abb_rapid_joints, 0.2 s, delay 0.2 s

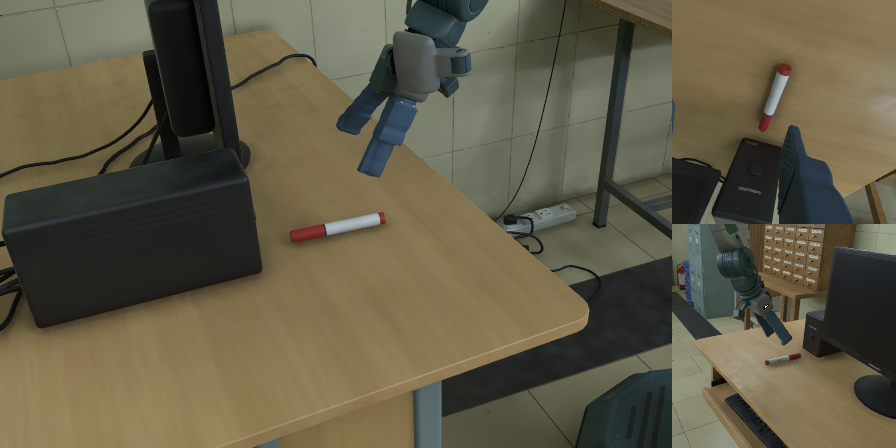R joints -29 45 114 -48 -11 33, 540 323 857, 34 35 -87, -72 70 1, 90. Torso joints 227. Camera 168 1104 1312, 41 -74 -53, -89 -44 -7
MoveAbsJ [-28.9,45.0,114.4,-48.2,-11.4,33.0], vmax, fine, tool0;
g_MoveTo 90.0;
Set_torso [226.8];

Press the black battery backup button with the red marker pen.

Stop;
